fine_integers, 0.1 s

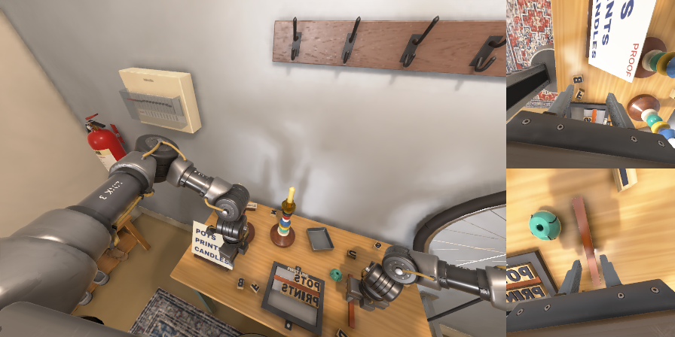R 370 -319 44, 0 0 -100, -17 -99 0, 35. L 395 130 169, 1 0 -100, 95 -31 1, 60. Base. Camera 133 17 828, 75 15 -65, 19 -98 0
37030,-31878,4444,-31283,2671,24,3473,39465,13012,16933,25407,18354,36,5982,0,0,0

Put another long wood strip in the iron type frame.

37036,-31882,3854,-31270,2807,26,3473,39469,12981,16927,25408,18356,41,5982,16,0,0
